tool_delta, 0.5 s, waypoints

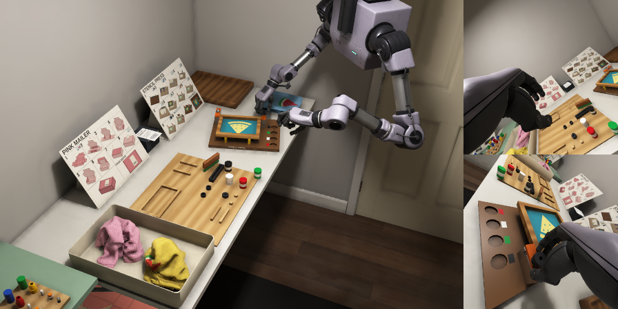R 188 1353 2258, 0 100 1, -78 0 -62, 36, tips 15 21 124, 23 72 125, 5 72 125, -11 40 66, -27 37 60. L 225 1038 1612, -47 84 25, 74 54 -40, 40, tips 15 -19 124, 23 -74 126, 5 -74 125, -11 -40 66, -27 -38 59. Base. Camera 1450, 1 59 81, 100 -1 0

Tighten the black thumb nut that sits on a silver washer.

R500501499499500401501t500500500i500500500m500500500r500500500l500500500 L500500500500500500499t500499500i500501500m500500500r500500500l500500500 B500500500
